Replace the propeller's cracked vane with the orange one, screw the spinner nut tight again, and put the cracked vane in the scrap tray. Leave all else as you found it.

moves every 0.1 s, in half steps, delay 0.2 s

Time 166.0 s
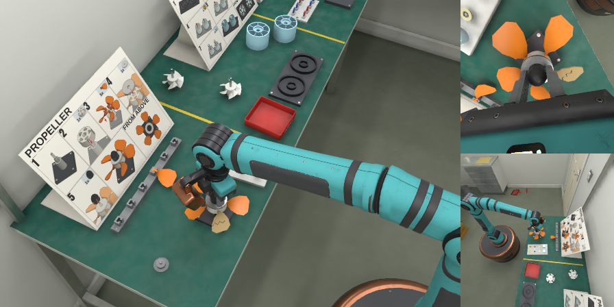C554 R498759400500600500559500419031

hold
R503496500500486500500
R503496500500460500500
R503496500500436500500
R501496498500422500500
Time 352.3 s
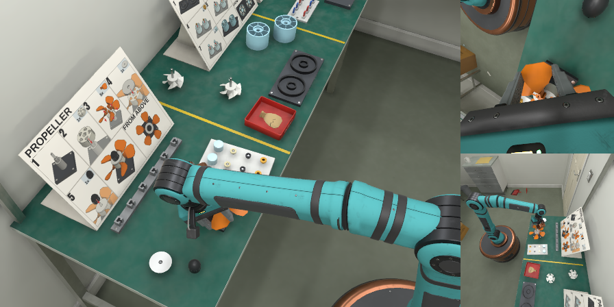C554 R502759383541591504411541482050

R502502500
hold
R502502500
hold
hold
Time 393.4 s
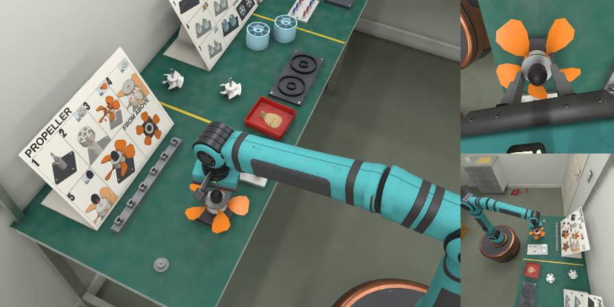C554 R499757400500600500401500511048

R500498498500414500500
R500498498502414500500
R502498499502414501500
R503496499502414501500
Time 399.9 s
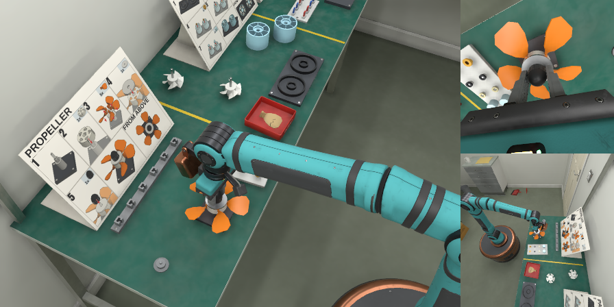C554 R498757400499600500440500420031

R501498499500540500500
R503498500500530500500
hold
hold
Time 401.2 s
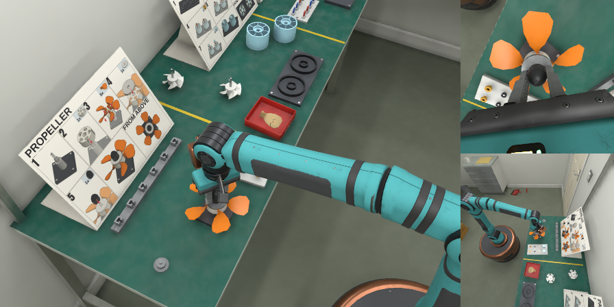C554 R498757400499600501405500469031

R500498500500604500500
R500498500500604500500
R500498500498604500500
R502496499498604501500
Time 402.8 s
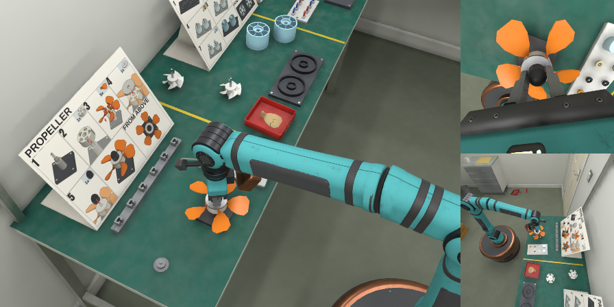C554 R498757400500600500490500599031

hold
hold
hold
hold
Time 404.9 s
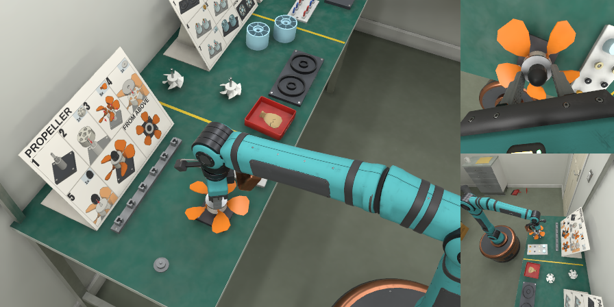C554 R498757400500600500484500599048

R503496499502414501500
R503498499502414501500
R503498499500414500500
R503498500500414500500
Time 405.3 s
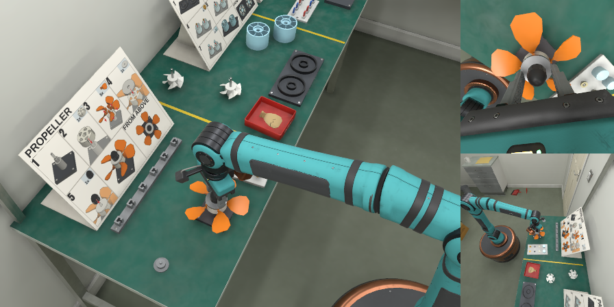C554 R498757400500600501439499579048

R503498500500414500500
R502498499500414500500
R502498499500414500500
R500498500500414500500
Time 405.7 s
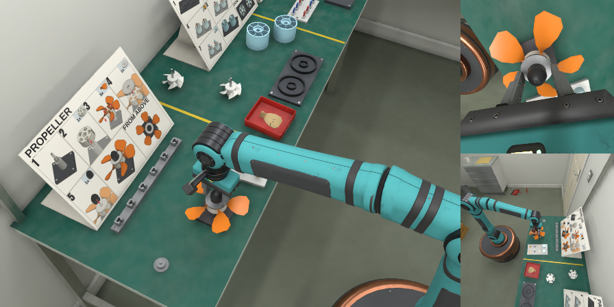C554 R498757400500600501413500549048

R500498500501414502500
R502498498500414502500
R502498498500414502500
R502496498500414500500
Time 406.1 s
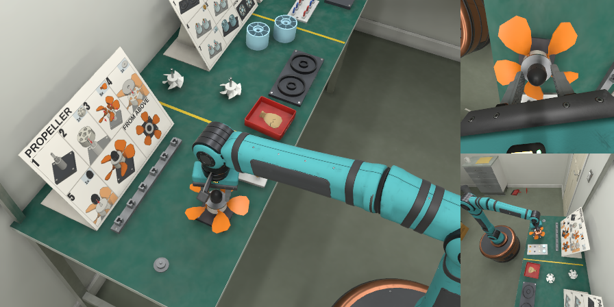C554 R498757400500600501400500505048

R502498498500414500500
R501498498502414501500
R501498498502414501500
R501496498502414501500
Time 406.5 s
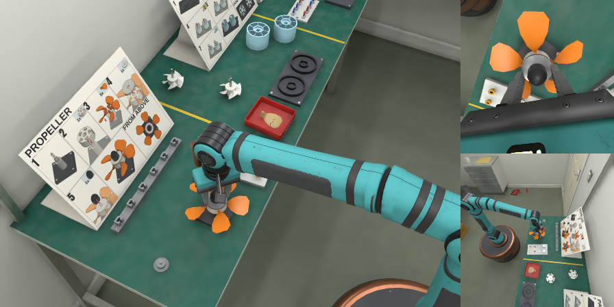C554 R498757400499600500409499459048

R501498498500414500500
R503498500500414500500
R503498500500414500500
R502498499500414500500
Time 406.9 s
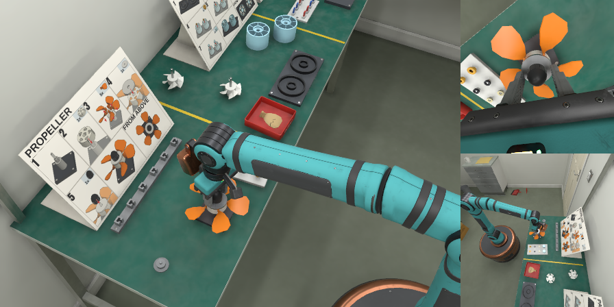C554 R498757400499600500441500419048

R502496499500414500500
R501498497500414500500
R502498500500428500500
R502498500500452500500
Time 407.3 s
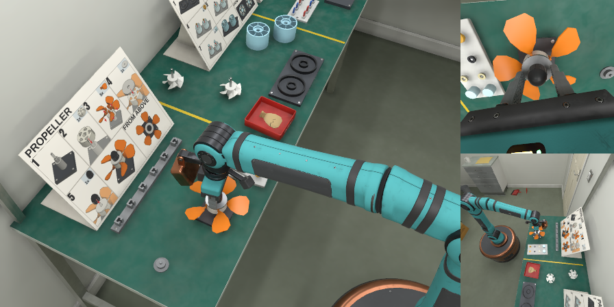C554 R498757400499600500484500401048

hold
hold
hold
hold
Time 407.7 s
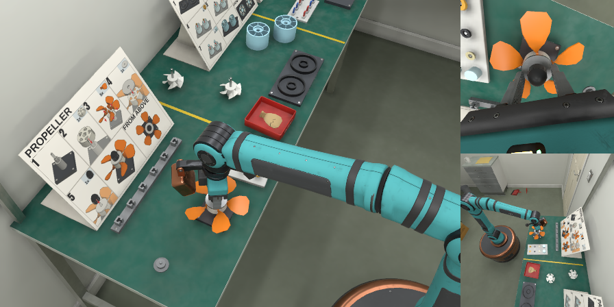C554 R498757400499600500510500400048

hold
hold
R500498498500500500495
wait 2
R502498500500500500495
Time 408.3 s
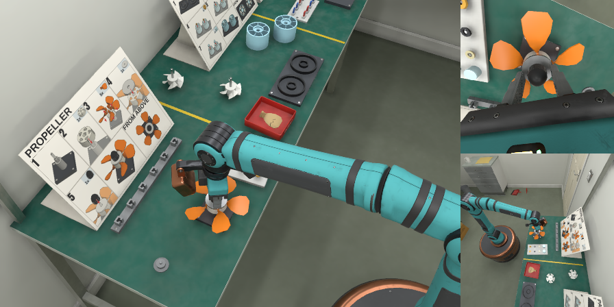C554 R498757400499600500511500401043

hold
R502496500500500500495
hold
R502496498500500500495
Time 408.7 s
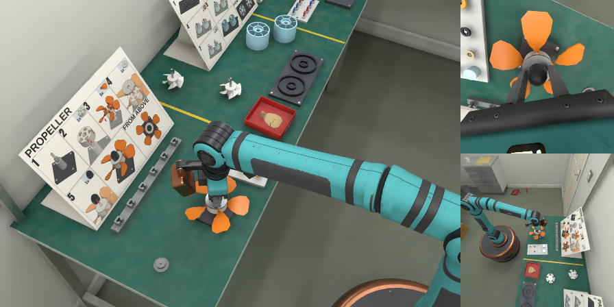C554 R498757400499600499511500401033

R502498498
hold
hold
R502498500500500500495
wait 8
R500498498
hold
hold
hold
hold
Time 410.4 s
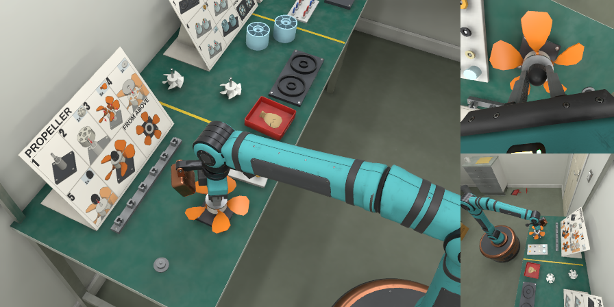C554 R498757400499600500511500401031

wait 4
R502498500500518502500
R502498500500550502500
R502498500500582502500
R502498500500600500500
R502498500500608500500
R502498500500610500500
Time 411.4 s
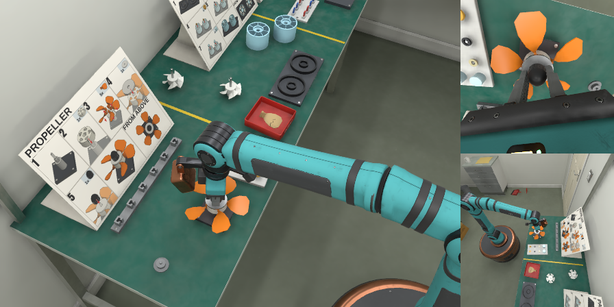C554 R498757400499600500491500400031

R502498499500612500500
R502498499500612500500
R502498499500612500500
R501498499500610500500
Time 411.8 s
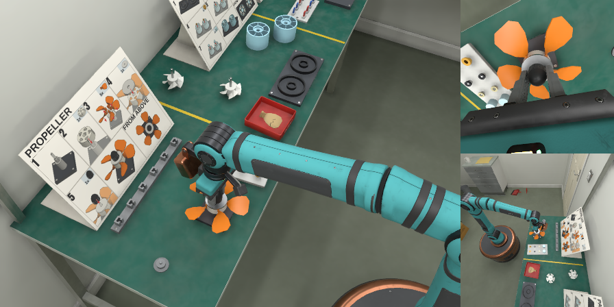C554 R498757400499600500432500427031

R501498498500610500500
R503498499499610502500
R503498499499612502500
R502498498500612502500
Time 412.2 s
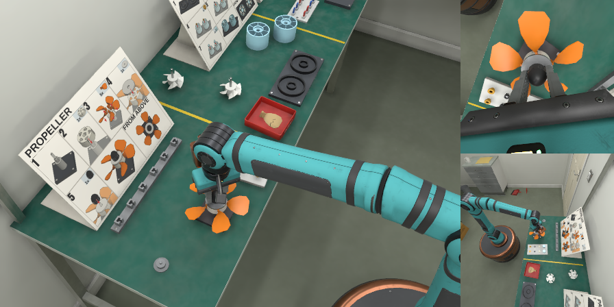C554 R498757400499600501403500477031

R502498498498612500500
R502498498498610500500
R500498500498610501500
R500498500498610501500
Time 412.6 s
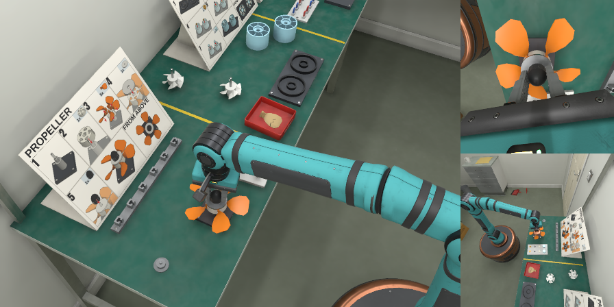C554 R498757400500600501407499537031

R500498500500612500500
R501498499500612500500
R501498498500612500500
R501498498499594502500
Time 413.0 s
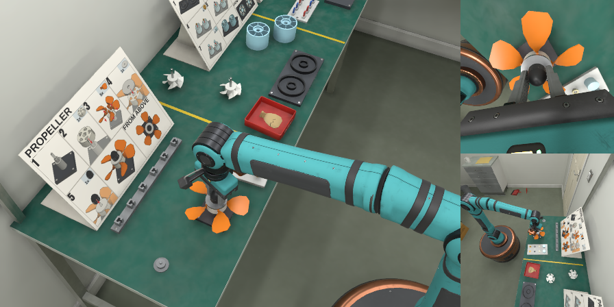C554 R499757400500600501437500578031

R501498498499562502500
hold
hold
hold
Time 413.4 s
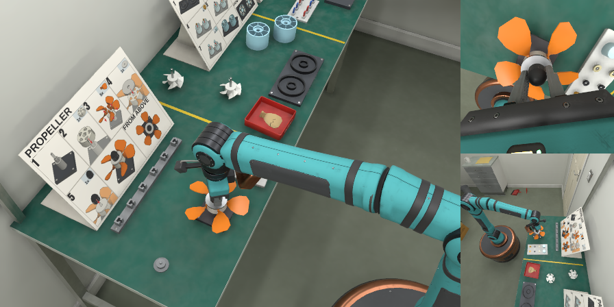C554 R499757400500600500485500599031

hold
R500498498500500500500
hold
hold
R502498498500500500517
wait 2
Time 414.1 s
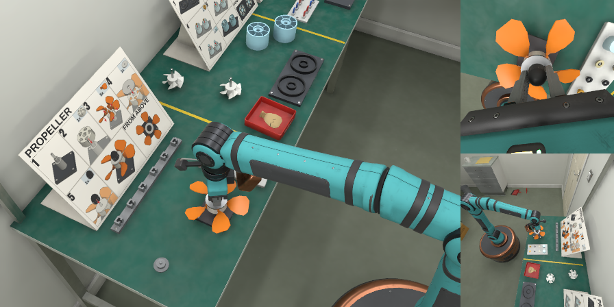C554 R499757400501600500490500599031

hold
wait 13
R500498500500486500500
R500498500500462500500
R500498500500436500500
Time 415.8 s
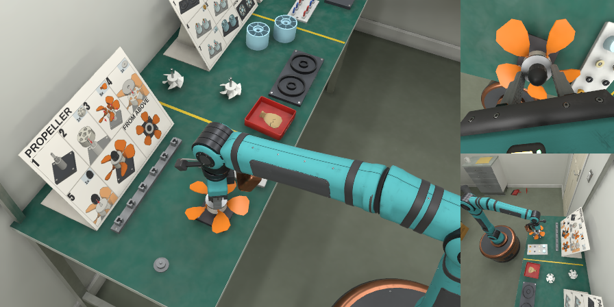C554 R499758400501600500490500599048

R502496500500422500500
R502496500502416500500
R503496499502414501500
R501498498502414501500
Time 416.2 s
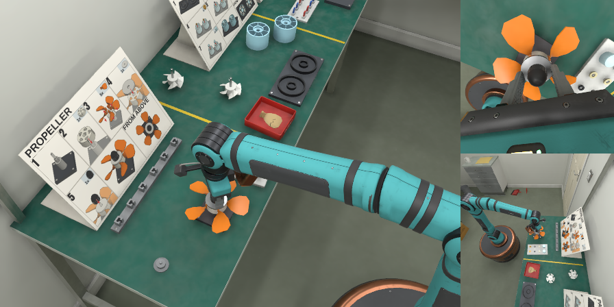C554 R498758400501600500464500593048

R501498498500414500500
R500498500500414500500
R503498500500414500500
R503498500500414500500
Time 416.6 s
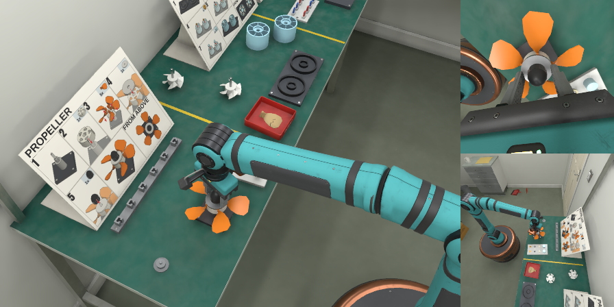C554 R498757400500600501426499568048

R502498499500414500500
R502498499500414500500
R501498498501414502500
R502498498500414502500
